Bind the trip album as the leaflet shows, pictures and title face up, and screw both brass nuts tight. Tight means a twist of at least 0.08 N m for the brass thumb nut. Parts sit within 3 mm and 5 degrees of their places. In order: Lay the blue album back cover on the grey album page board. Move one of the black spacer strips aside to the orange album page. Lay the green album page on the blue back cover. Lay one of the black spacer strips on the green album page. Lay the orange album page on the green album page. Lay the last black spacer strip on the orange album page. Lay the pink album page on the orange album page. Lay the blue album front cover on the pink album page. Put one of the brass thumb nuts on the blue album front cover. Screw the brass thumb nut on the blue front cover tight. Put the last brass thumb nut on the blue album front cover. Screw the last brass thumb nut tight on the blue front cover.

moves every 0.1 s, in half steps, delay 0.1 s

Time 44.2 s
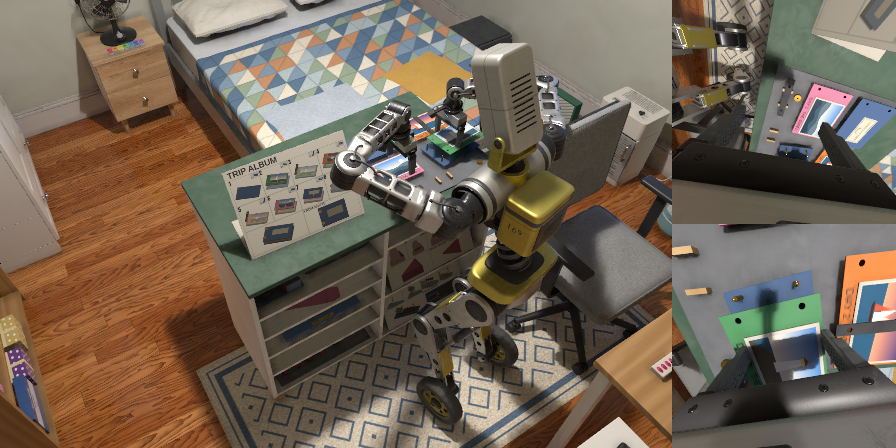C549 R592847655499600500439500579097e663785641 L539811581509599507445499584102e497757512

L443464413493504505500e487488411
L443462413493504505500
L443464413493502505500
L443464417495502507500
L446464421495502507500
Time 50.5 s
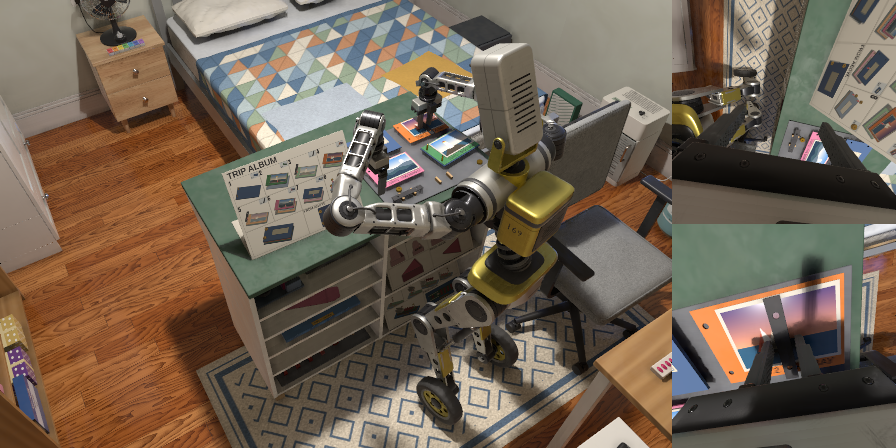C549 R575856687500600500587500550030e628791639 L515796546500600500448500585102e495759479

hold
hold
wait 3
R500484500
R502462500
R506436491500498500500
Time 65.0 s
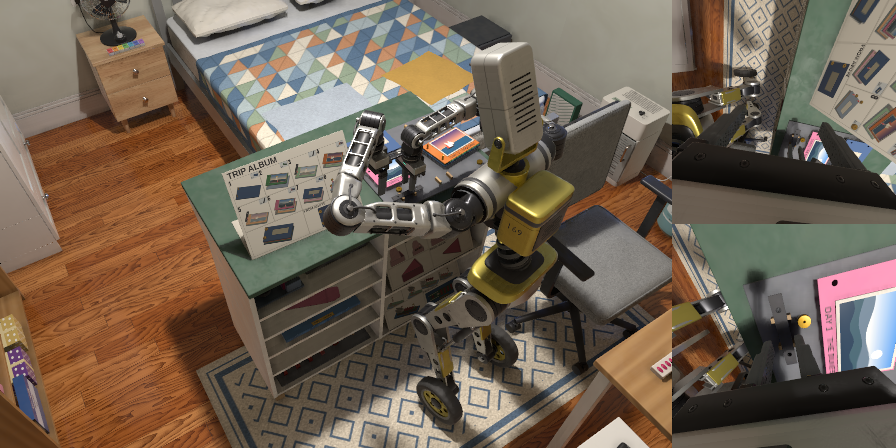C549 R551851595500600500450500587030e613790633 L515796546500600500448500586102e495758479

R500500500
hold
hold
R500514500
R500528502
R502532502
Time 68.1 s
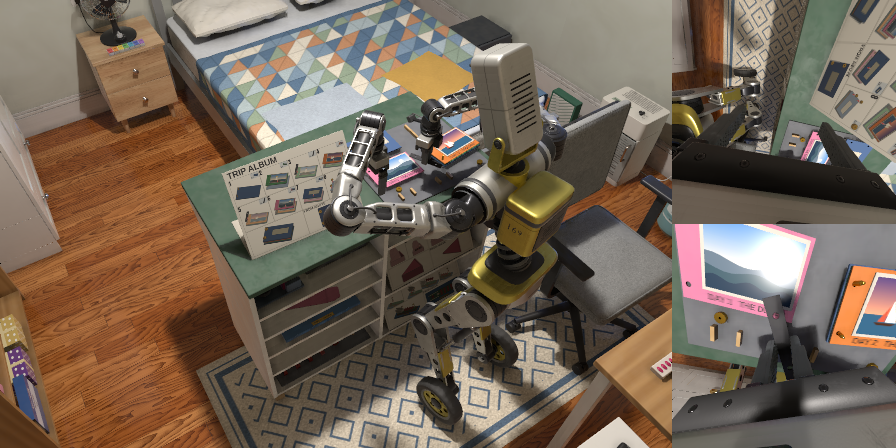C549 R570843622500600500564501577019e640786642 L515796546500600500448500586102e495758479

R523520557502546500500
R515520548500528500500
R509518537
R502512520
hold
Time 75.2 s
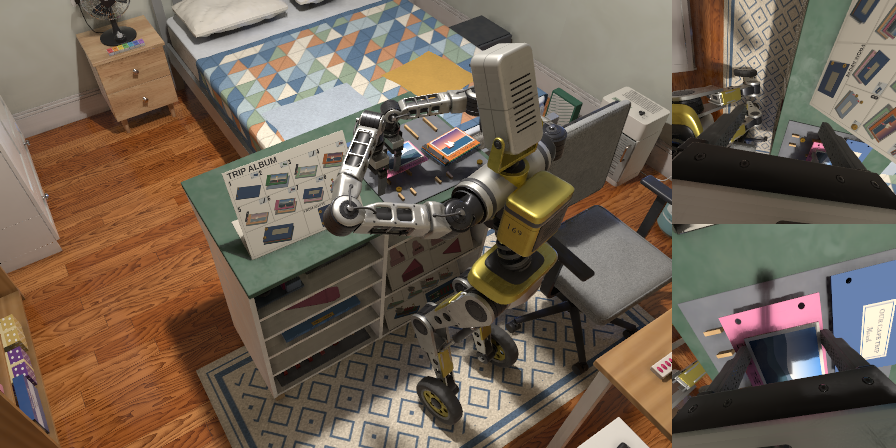C549 R538842625499600500449499586097e610785632 L515796546500600500448500585102e495758479

R590486542500494498500
R594498543498494500500
R596504543498494498500
R594504543500494498500
R594504543500494498500e590494515
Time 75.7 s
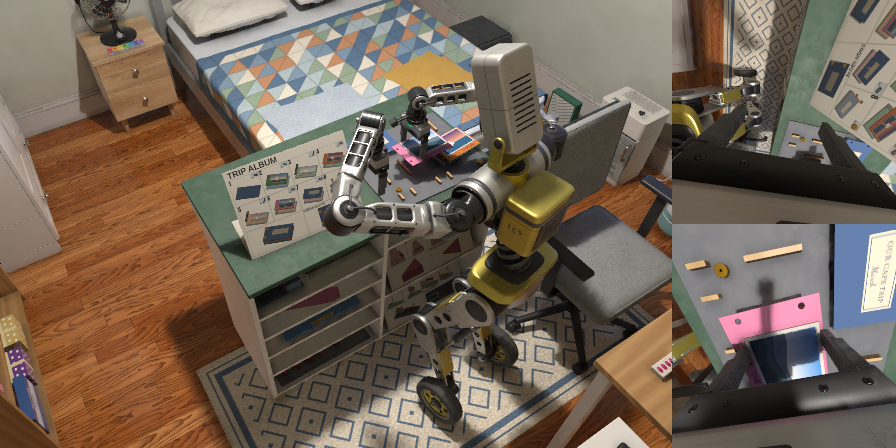C549 R562840636499600500444500583097e635784641 L515796546500600500448500586102e495758479

R594504545500494500500e596490510
R594504543500494500500
R594504543500494498500
R588504546
R578514546500496500500
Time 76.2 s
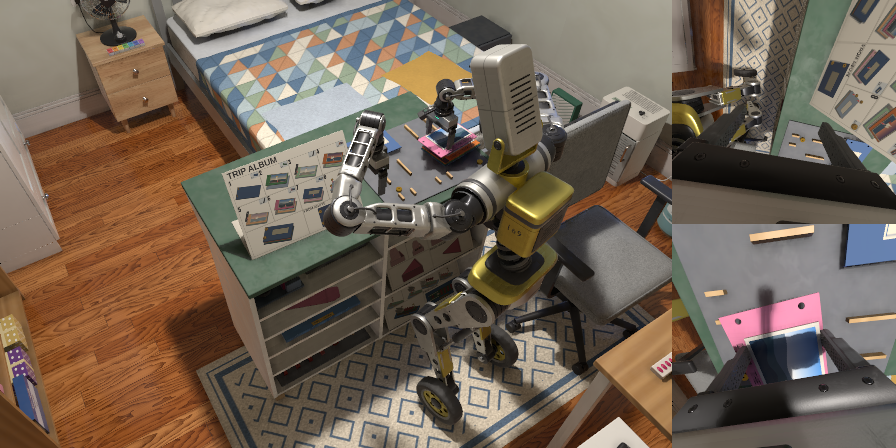C549 R587841648500600500440500580097e659783642 L515796546500600500448500586102e495759479

R542524537
R507530525
R490520514
R495508505
hold
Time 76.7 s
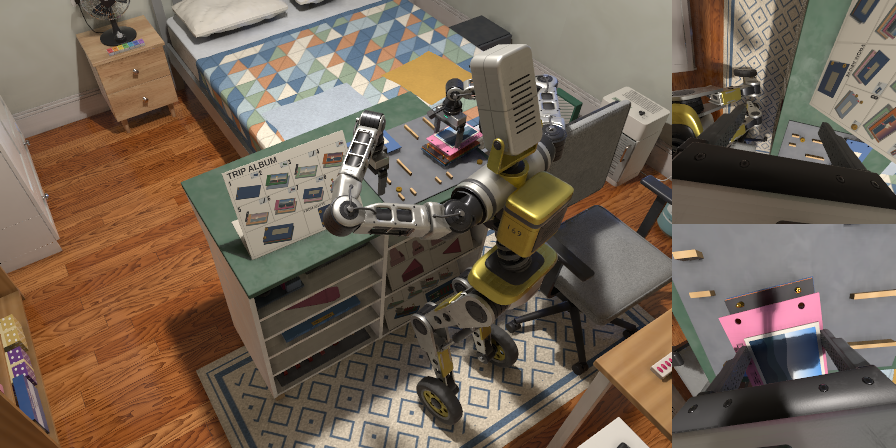C549 R592847654499600500439500579097e663785641 L515796546500600500448500585102e495759479

hold
hold
R491500494
R484502489
R483504487
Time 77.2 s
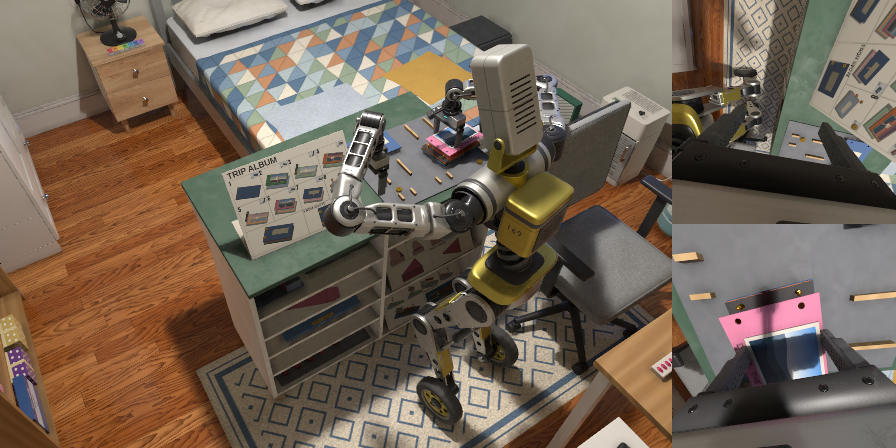C549 R590847652499600500439500579097e661785641 L515796546500600500448500585102e495759479

R488504490
R493506495
R498508498
R500514500
R500518500
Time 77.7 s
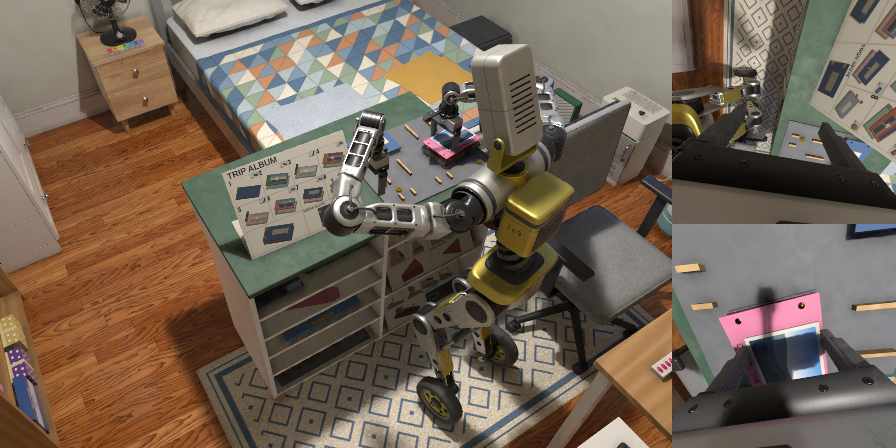C549 R588849651499600500439500579097e660786641 L515796546500600500448500586102e495759479

R500520500
R500520500
R500512500
hold
hold
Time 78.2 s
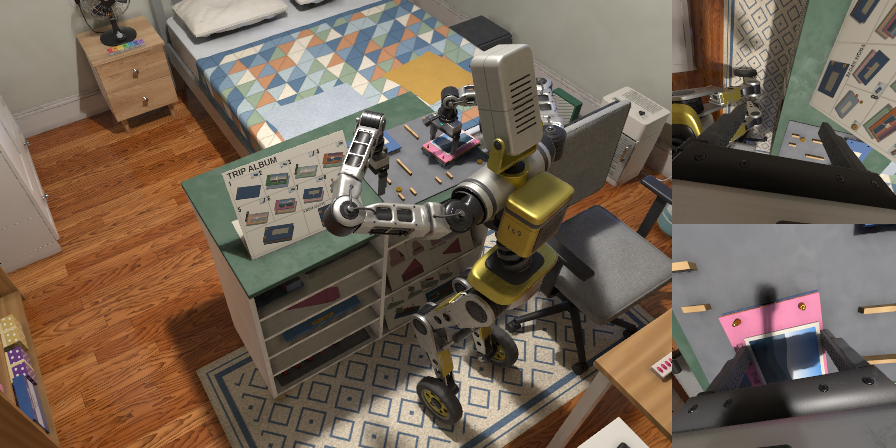C549 R588853651499600500439500579097e659787641 L515796546500600500448500586102e495759479

R500502500500500500514
R500502500500500500509
hold
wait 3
R500474500 L506514519499510504460
R494450503498504500500 L510528541496522509460
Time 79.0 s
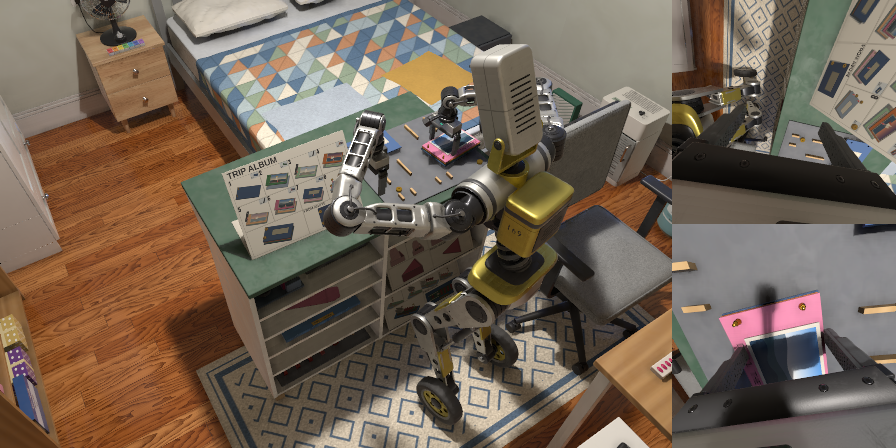C549 R588851651500600500439500579106e659787641 L516797547499600500450500587100e495759481

R476440511497518505500 L514536552494528511460
R459450518497534507460 L515538554494528511460
R447468520496552509460 L513538557496528511460e499490567
R443488521494566511460 L511538557498530511469
R441502523496572513460 L509538559498530513500
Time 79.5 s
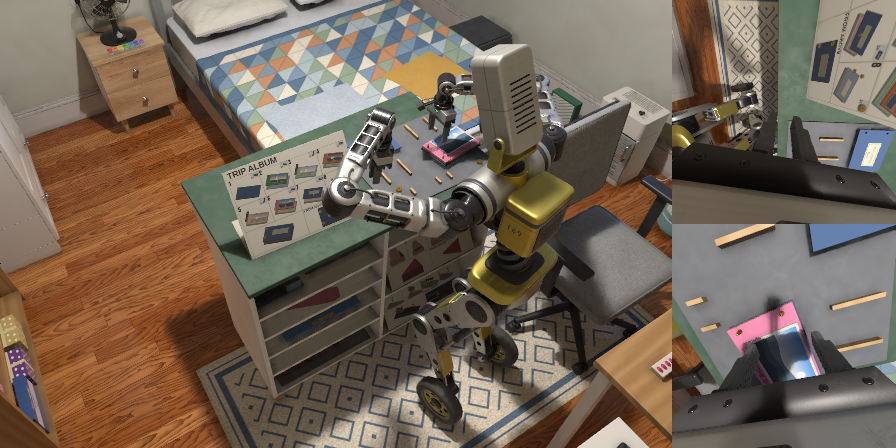C549 R578840655492600497472500596050e652784642 L519806562488599497475500597000e495757499

R442508525499574515460 L507538560498530513500
R442508527501574516474 L505536560498528513500
R442506527503572516500 L502536561500528512500
R442506527505572515500 L500534563501530514500
R444506529507574513500 L498534564501530514500
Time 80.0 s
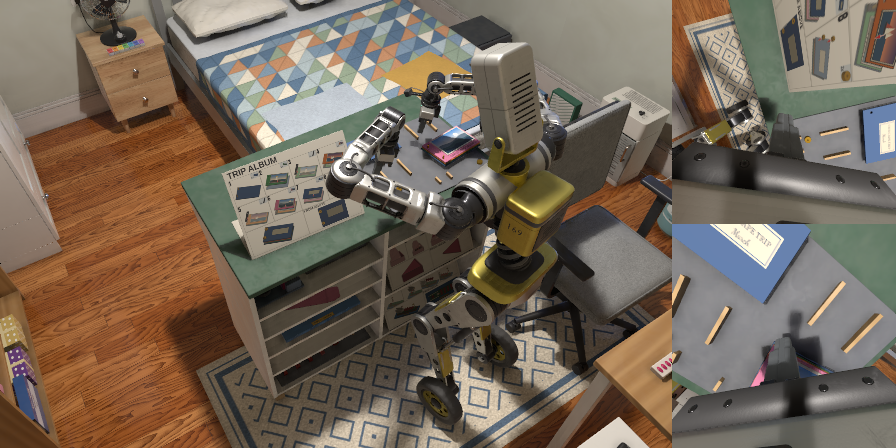C549 R562842663480598508538500593000e643786642 L520816578476597500501501600000e497759516

R447510531509574513500 L496534564502530512500e518506550
R447512531511572512500 L492532565502530512500
R451520530510566510500e439506489 L488530565505528513500
R457528531509556506500e440506485 L488530565505528513500
R470532526507534503500 L484530564504530511500
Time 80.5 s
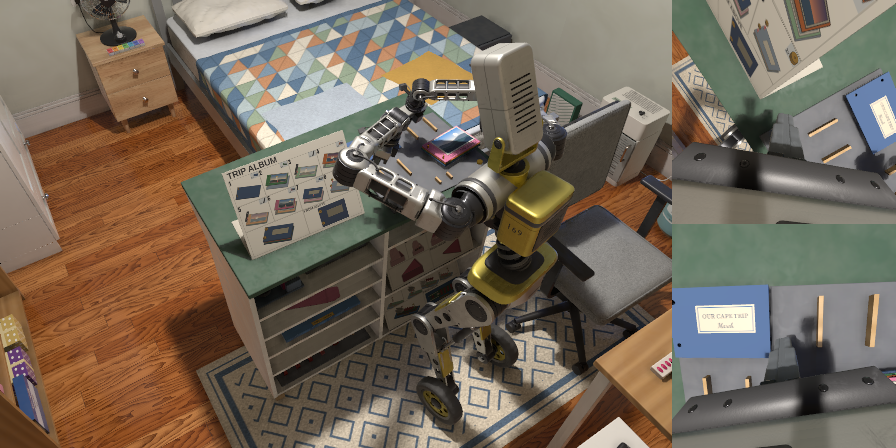C549 R549847671483594528584500554000e629788640 L518825595466593509528501596000e502762528

R483532519 L482528567506530511500
R494520511500502502500 L480528567506530511500
R498508502 L480526567507530513500
L478524565509530513500
L476524566508528511500
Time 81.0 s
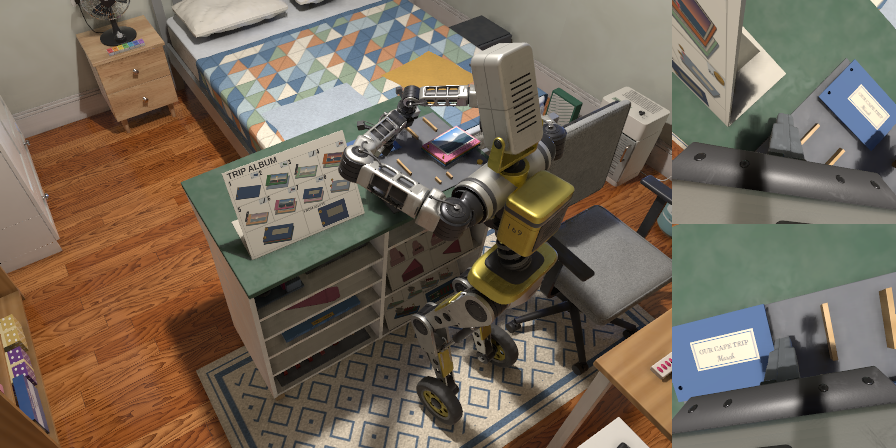C549 R547851673483594530587500549000e625790638 L514832611461589522551501586000e505768536

L476524566508528509500
L476524566510530508500
L478524567510530510500e511520516
L478524565510530510500e514522522
L478524565512530508500e511524516
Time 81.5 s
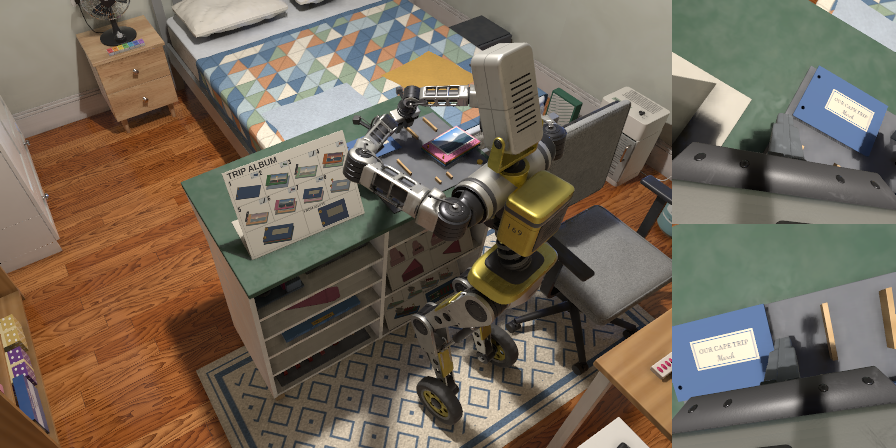C549 R547851673483594530587500549000e625790638 L508838629461583539572501570000e509774542

L473528562512528508500e511532514
L471532559512528508500
L469538551511526506500
L466538537507516503500
L470534524
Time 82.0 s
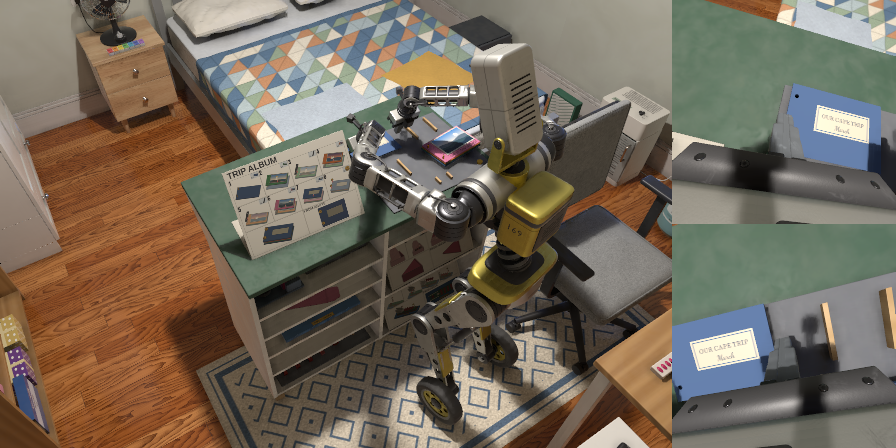C549 R547851673483594530587500549000e625790638 L500848645468577555587501549000e512784546

L482520514
L493508503502500500500
hold
hold
hold
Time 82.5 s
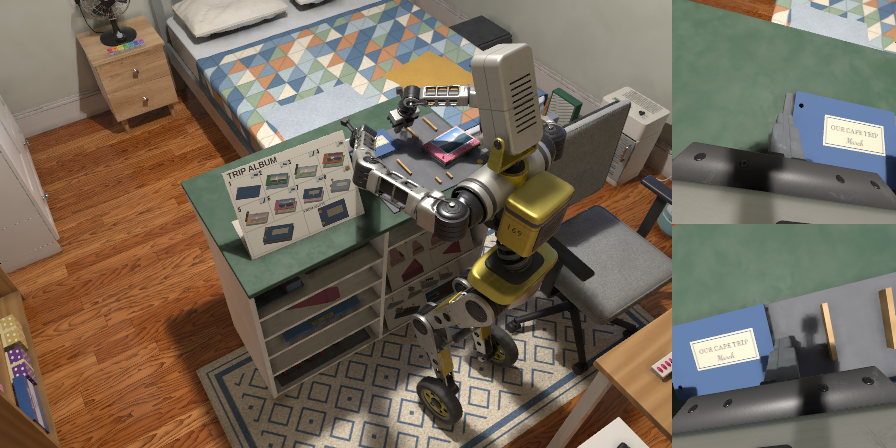C549 R547851673483594530587500549000e625790638 L497851646468576556587500549000e514787547

R498514500 L498512502
R496526499 L498524502
R496532499 L500530502
R496526499502500500500 L500524500
R495516497 L504514501
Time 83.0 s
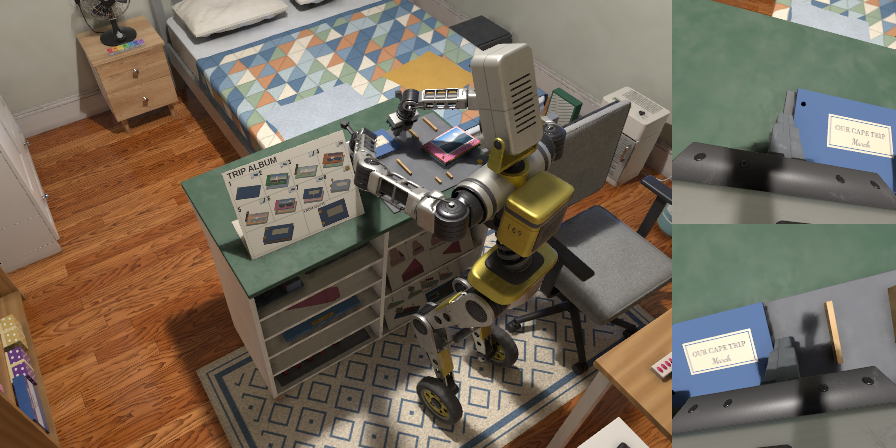C549 R546856673483594530587500549000e624793637 L497856647468576556587500549000e515790548

R493504495 L507506503
R491498496 L509502504
R491498496 L509500504
R491500496 L509500506
R491500494 L509498506
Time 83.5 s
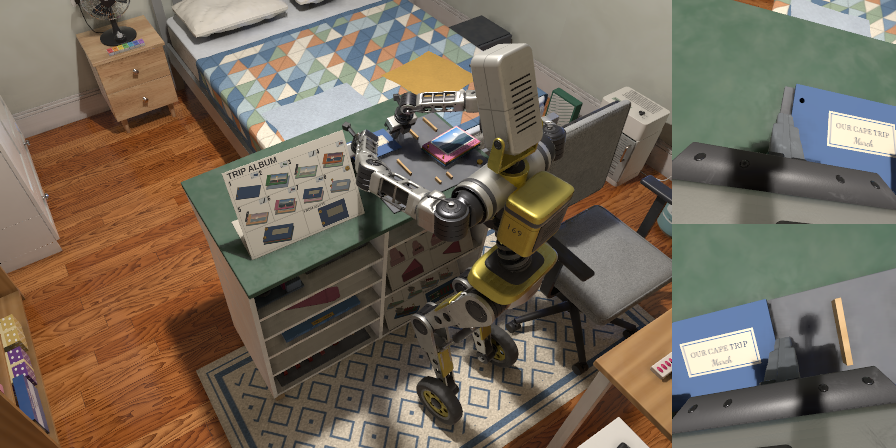C549 R544858672484594530587499549000e622793637 L499857647468576556587501549000e517791549

R491500494 L511500506
hold
hold
R491480494 L511480504
R491460494 L513458504502500498500
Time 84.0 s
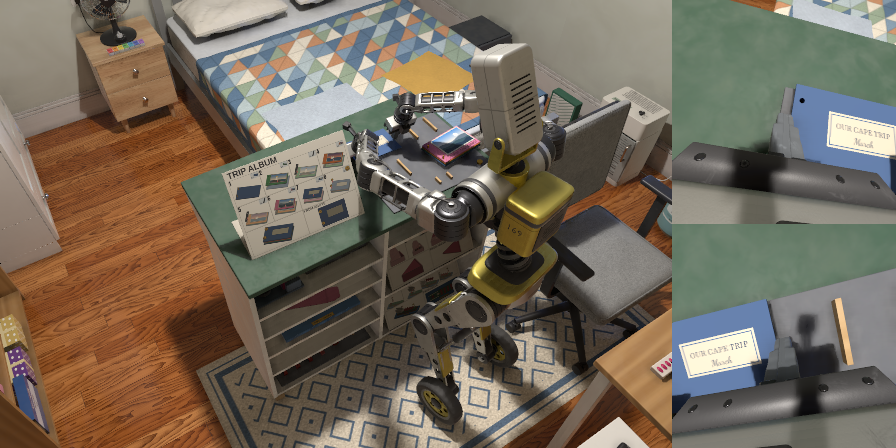C549 R544857672485594531587498548000e621793637 L498856648467577555587501550000e516790549

R487444498498492502500 L514444499502494498500
R484442503498482502500 L519444492502488498500
R481448506498474502500 L524450485502480498500e493458495
R480456504498470502500 L528456476502474498500e500456500
R479464498497468505500 L533462469502472498500
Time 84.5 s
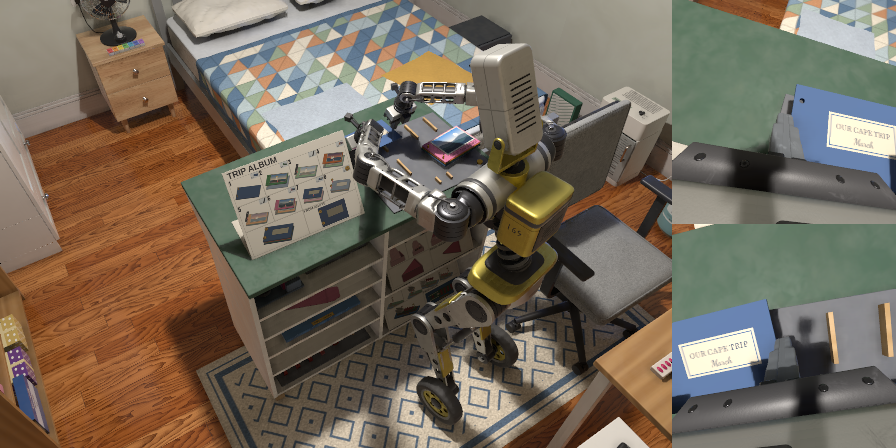C549 R542844675481594528579498561000e622787638 L501843643459576550578501563000e514780548

R480466490497466505500 L538468462502470498500
R482476481498466502500 L543478457502470498500
R483482477498466502500 L544482455502470498500
R484490470499466504500 L546490452501472496500
R484496469497466505500 L546496454501472496500
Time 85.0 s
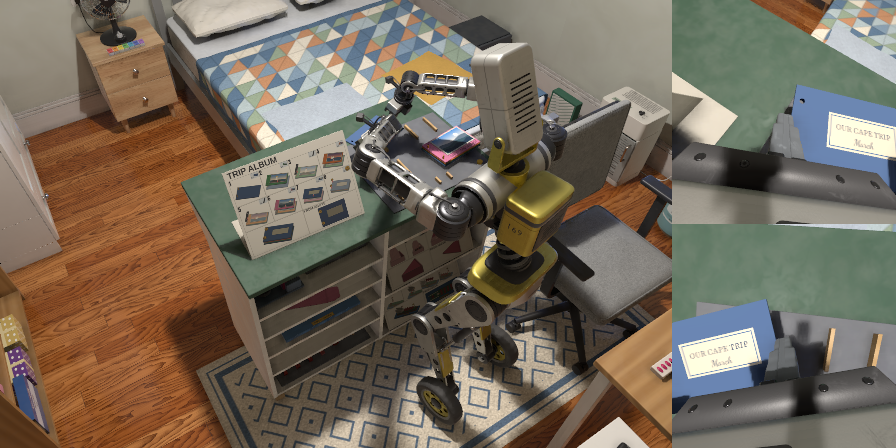C549 R540838672474594522559498581000e623785638 L509838631446576536557501582000e514774547

R483500467496464503500 L547498456502470498500
R483500465496464503500 L549498456502470498500
R483500463496466503500 L547498458502472498500
R483500463496470503500 L542498465504474499500e514494511
R486500472496480503500 L529498482504484499500
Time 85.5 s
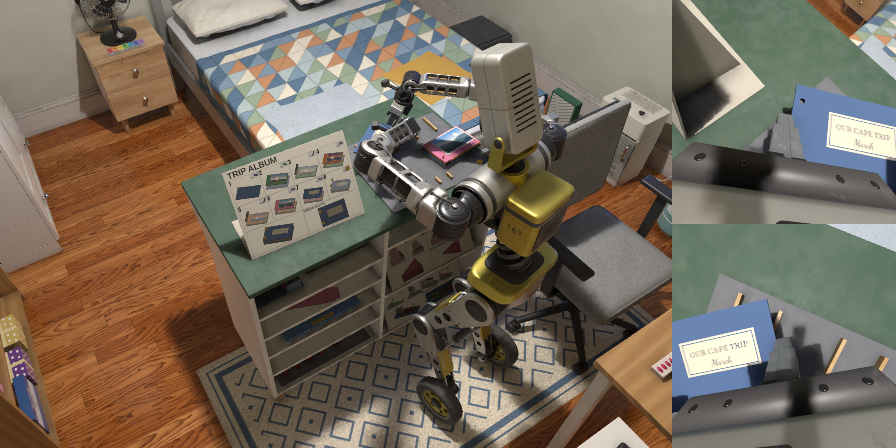C549 R538838667469594514536498593000e624786638 L518838619439576521534502594000e516773549

L514498497
hold
hold
hold
B500500499
B500500493
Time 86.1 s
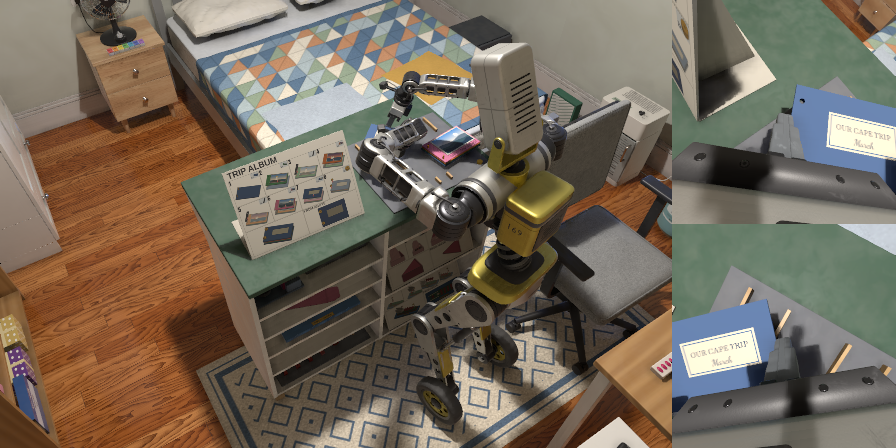C549 R538838666468594512532498595000e624786638 L520838617438576518529501596000e517773550

B500500481
L506496509 B500500466
R496500489 L508496511 B500500453
R496498489 B500500442
R496498489 L508496509502504498500 B500500434
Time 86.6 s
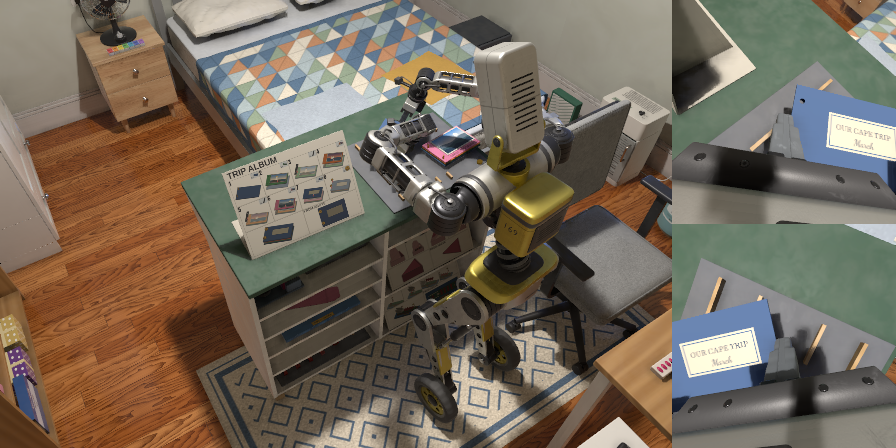C549 R558839675470594516544498590000e640786636 L534838629441576526542501591000e522773563

B500500428
L508496509 B500500425
R492500489 B500500424
B500500426
L509498504 B500500432
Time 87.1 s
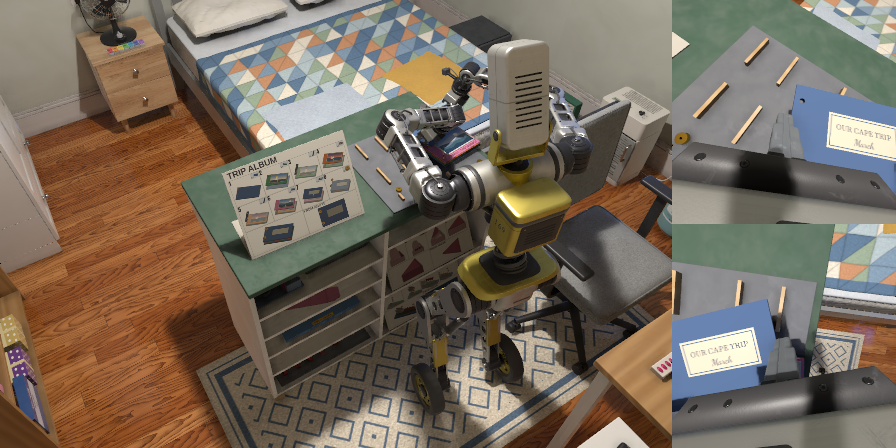C549 R602839685476594524567498575000e671786625 L567838647450576541565502576000e537773587

B500500440
R486498490 L507498505504502497500 B500500451
B500500463
L505496503 B500500476
R484498493
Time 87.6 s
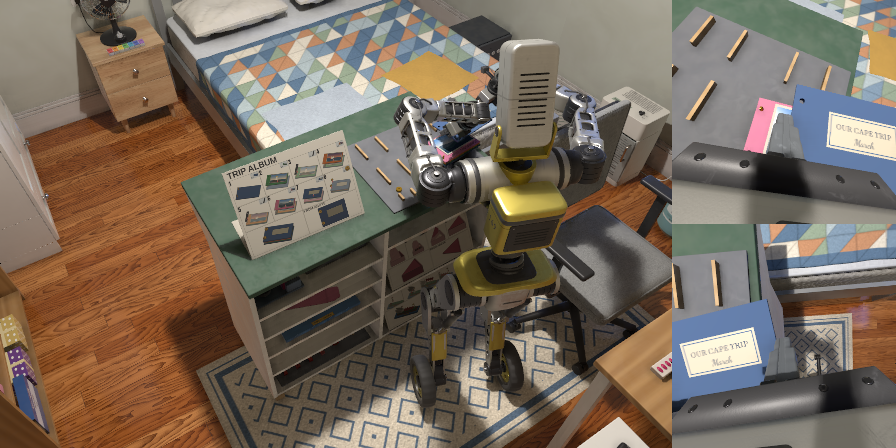C549 R629838685480594528578499562000e687786614 L588838653458576549577502564000e548773599

R482500493 L505496503
hold
hold
hold
R501504485 L520502500
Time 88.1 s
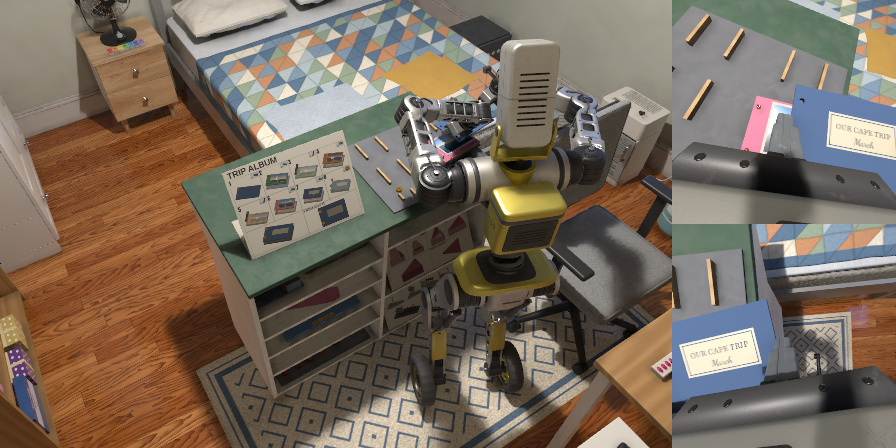C549 R629839685480594528578498562000e686786614 L588838653458576549577502564000e548773599

R512510477498500502500 L529508492502504498500
R516524466 L533522483502506498500
R507534462496502503500 L524532477
R489534465 L508532480
R475526476 L494522489504504497500
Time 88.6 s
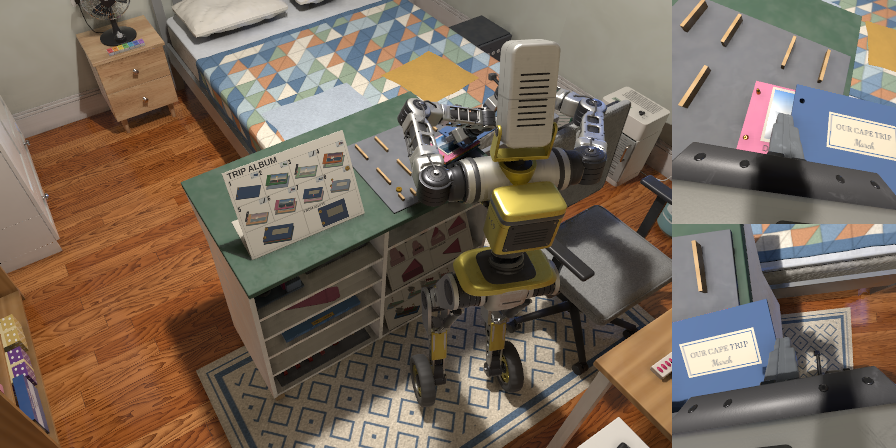C549 R633845679481594528580498560000e694789612 L592844648458576549578502563000e550776599

R475514485 L495512497
R482506489
hold
hold
L507496505
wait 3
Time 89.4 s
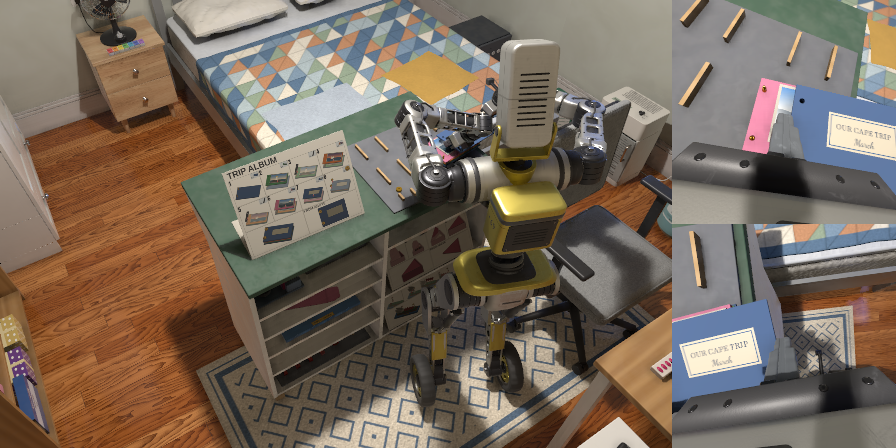C549 R632847678481594528580498560000e693790612 L590846647459576550578502562000e549777599

R468498484499496504500 L496498499
R448498475497494507500 L482498493
R437500471 L472498491
R439502471 L472498491
R439502471 L472498491
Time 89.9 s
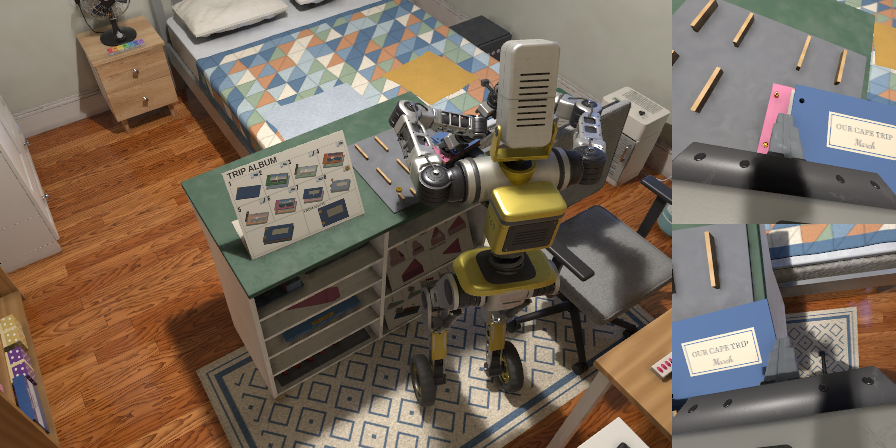C549 R624847675480594528579499561000e690790613 L582847644458576550578502562000e542776598

R442502473 L474498491
R446502474 L478498494
R455502476 L487498496
R466504482 L498500502
R475508485 L507504507
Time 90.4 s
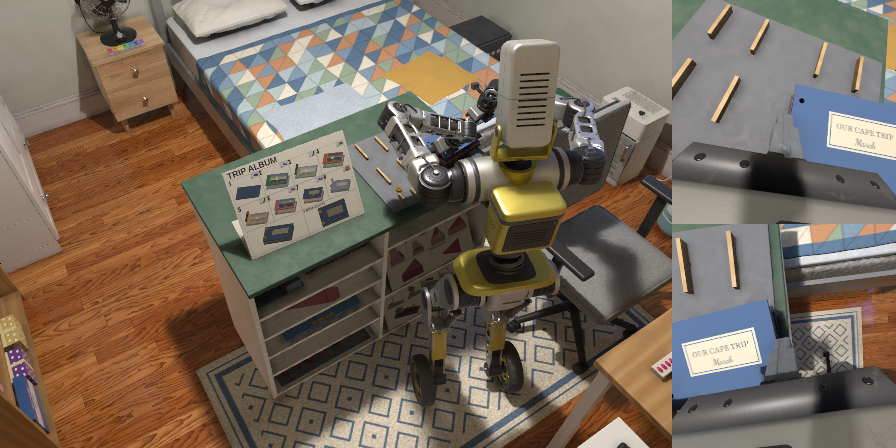C549 R616847672480594528579499561000e685791614 L575847641458576549578502563000e535776596

R481514487 L512508508
R481518487 L512516508
R479520488 L512522508
R479516488 L514516508
R479512486 L512518508
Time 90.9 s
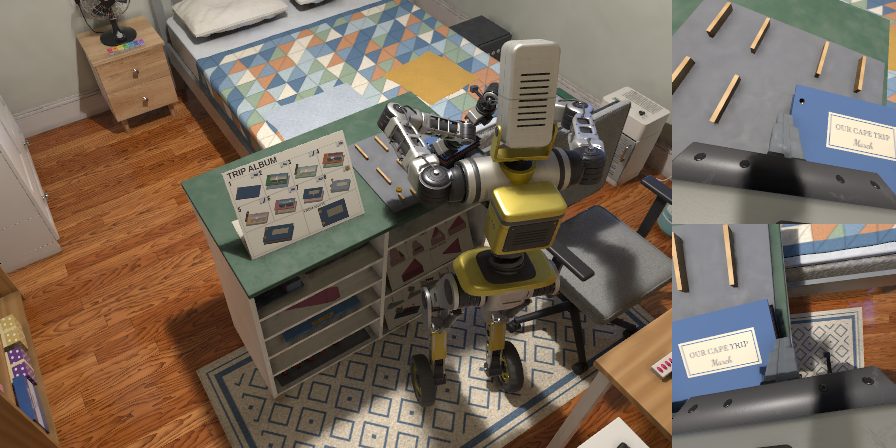C549 R616851672480594528579498561000e685792614 L575849641458575551578502563000e535777596

hold
L511518506
Le504500501
hold
hold
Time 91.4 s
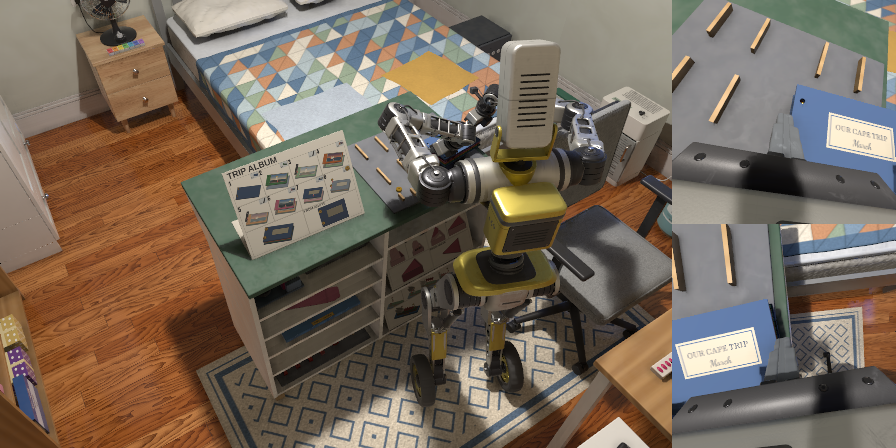C549 R616851672480594528579498561000e685793614 L575849641458575551578501563000e536776596

R479496488 L511510506
R479490488 L513506506
R480488490 L514500508
R482488491 L516496509
hold
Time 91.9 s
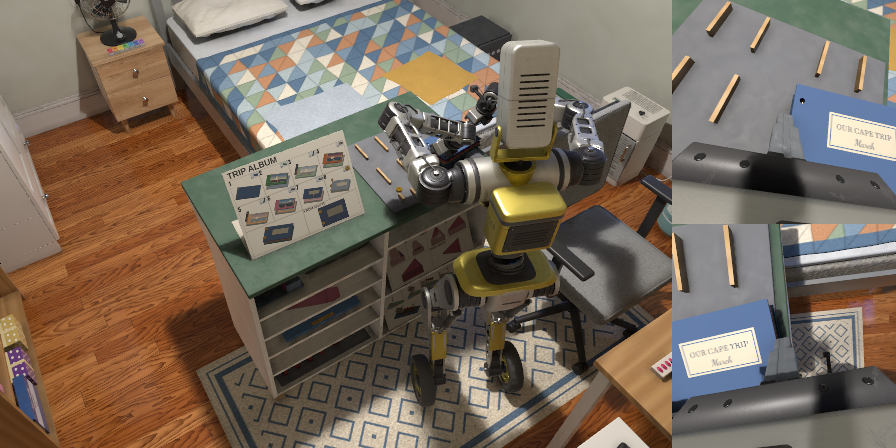C549 R616849672480594528579499561000e685792614 L575849641458576550578502563000e536776596

hold
L514494508
R481500487497496507500
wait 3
R483500485 L514496508
L516496507
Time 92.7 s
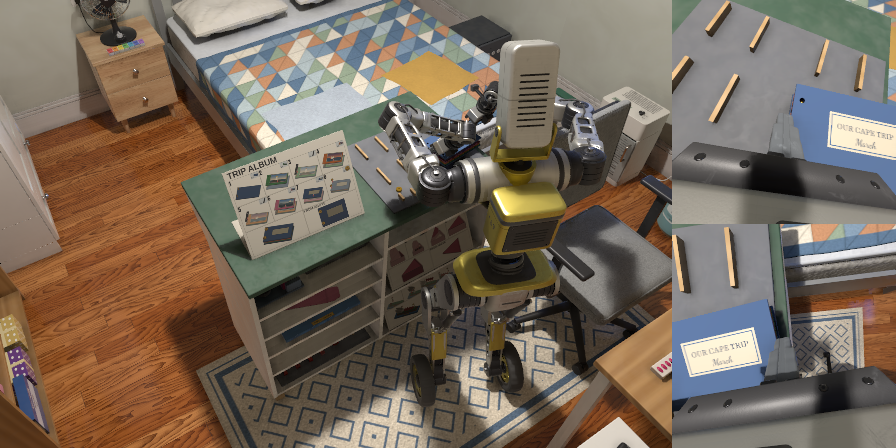C549 R617849672480594528579499561000e686792614 L575849641458576550578502562000e536776596

R483502485497498505500 L516498507
R481504487 L516500507
R481508487 L514502508
R481510487 L514504508
R481510487 L514506508
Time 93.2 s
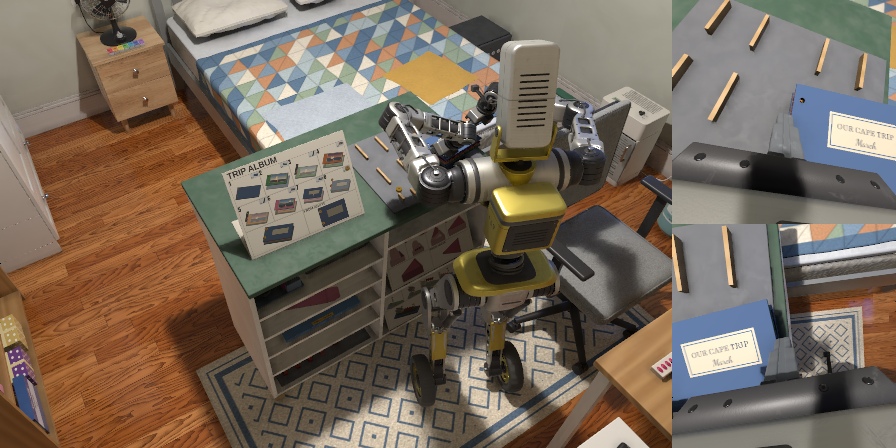C549 R617850672480594528579499561000e686793614 L575850641458576549578502562000e536777596

R481508485 L514504508
hold
L514498508
R479500488
hold
R481500487
R486500490 L509498502
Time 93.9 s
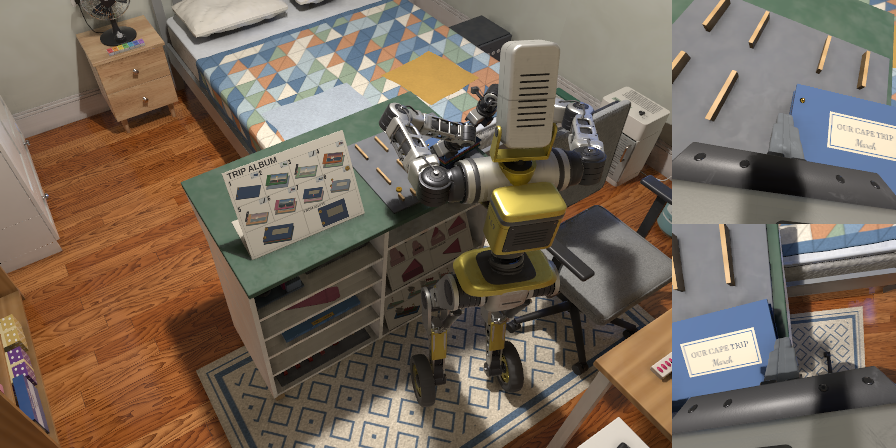C549 R617852672480594528579499561000e686793614 L575851641458576550578502563000e536778596

R491500496 L504496499
R496500501 L497496496
R503496504 L495494493
R508478500 L500474488
R514456499 L511452486500498498500
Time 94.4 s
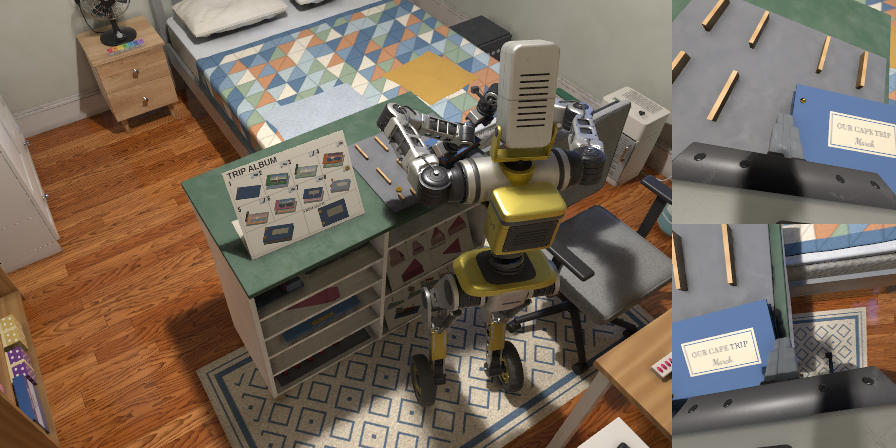C549 R618850672478594526578501562000e687793614 L575849639460576551579500561000e534776595

R526440509497500505500 L525444483495482495500
R542440527491500508500 L535452483490462492533
R553458545487498509500 L542466486489444488500
R555480553488498511500 L544482487489434484500
R546494546491500508500 L547494489488430482500e560520513
